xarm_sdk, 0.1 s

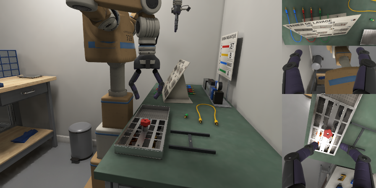R 264 -495 1054, 1 0 -100, 98 22 1, 51, tips 0 -34 146, 0 34 146. L 374 166 1356, 0 0 -100, 0 -100 0, 126, tips 0 75 146, 0 -74 147. Base. Camera 340 -1101 1218, -15 96 -25, 99 16 1
right.set_servo_cartesian([263.7, -494.9, 1054.2, 179.4, -0.2, 102.8])
right.set_gripper_position(346)
right.move_thumb(0.0, -34.1, 145.7)
right.move_index(0.0, 33.8, 146.0)
left.set_servo_cartesian([374.1, 166.4, 1356.3, -179.9, 0.2, 0.0])
left.set_gripper_position(850)
left.move_thumb(0.0, 74.6, 146.0)
left.move_index(0.0, -74.1, 146.5)
base.move(0.0, 0.0, 0.0)

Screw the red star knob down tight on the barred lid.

right.set_servo_cartesian([263.1, -495.8, 1062.2, 179.6, -0.2, 105.0])
right.set_gripper_position(350)
right.move_thumb(0.0, -34.4, 145.8)
right.move_index(0.0, 34.2, 146.0)
left.set_servo_cartesian([374.1, 166.4, 1356.7, -180.0, 0.1, 0.0])
